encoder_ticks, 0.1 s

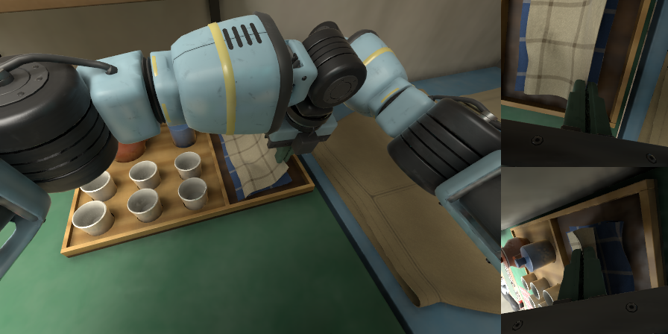R joints 114 7 -58 27 102 -78 6, 728 -60 849, 6 72 -70, 14 -70 -70, 2. L joints 129 -9 -93 69 82 -94 88, 541 -97 853, 21 14 -97, 20 -98 -10, 2. Torso joints 296. Base. Head -5 49. Camera 225 -6 1193, 65 -5 -76, -8 -100 0
3344,2131,1384,2359,3207,1157,2118,2,3520,1941,993,2831,2986,980,3054,2,296,0,0,2048,1995,2608

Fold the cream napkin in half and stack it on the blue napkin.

3341,2128,1387,2342,3207,1157,2102,3,3514,1931,990,2816,2982,984,3050,3,296,0,0,2048,1996,2608
